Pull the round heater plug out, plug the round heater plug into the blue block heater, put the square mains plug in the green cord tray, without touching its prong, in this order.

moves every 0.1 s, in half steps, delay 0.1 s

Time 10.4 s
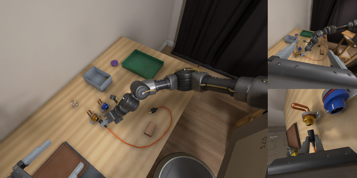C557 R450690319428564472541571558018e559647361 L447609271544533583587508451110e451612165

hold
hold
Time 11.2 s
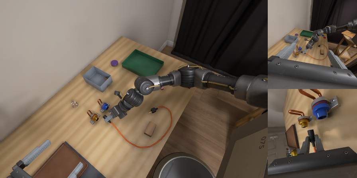C557 R458690329428564473541571557018e568647369 L447609271544533583587508451110e451612165

R520500546
R500500532
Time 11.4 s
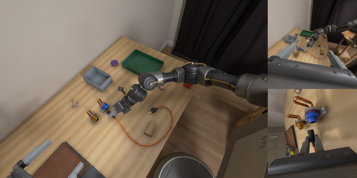C557 R462691335428564472541571558018e572646372 L447609272544533583587508451110e451612165

R491498517
hold
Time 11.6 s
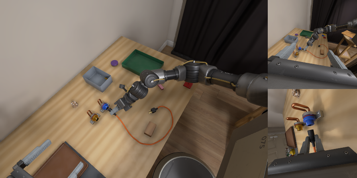C557 R461691338429564472541571558018e571645372 L447609271544533583587508451110e451612165

hold
hold
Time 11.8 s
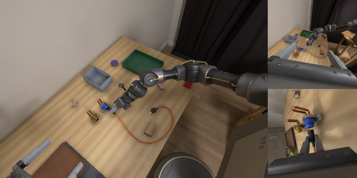C557 R461690338429564472541571558018e571645372 L447609271544533583587508451110e451612165

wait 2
R500502500
R497504499
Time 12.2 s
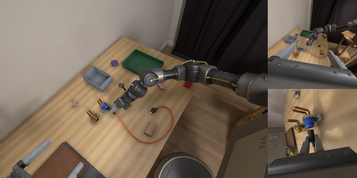C557 R461690338429564472541571558018e571645372 L447609271544533583587508451110e451612165

hold
hold
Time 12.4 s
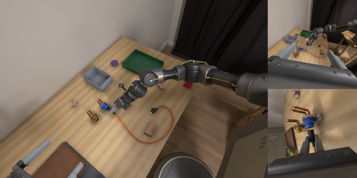C557 R460691338429564472541571558018e571646371 L447609271544533583587508451110e451612165

hold
R500500500498496497500
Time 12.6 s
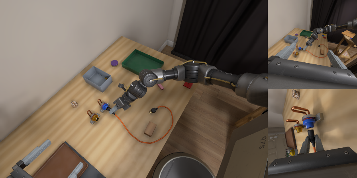C557 R460691338429564472541571558018e571646371 L447609271544533583587508451110e451612165

R500500500496492493500
R500500500494488490500
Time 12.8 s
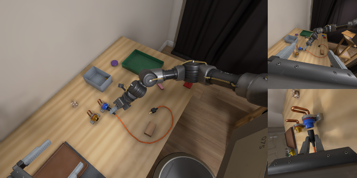C557 R460691338431565469541571558018e569644371 L447609271544533583587508451110e451612165

R498500501493484488500
R499500503493486488500
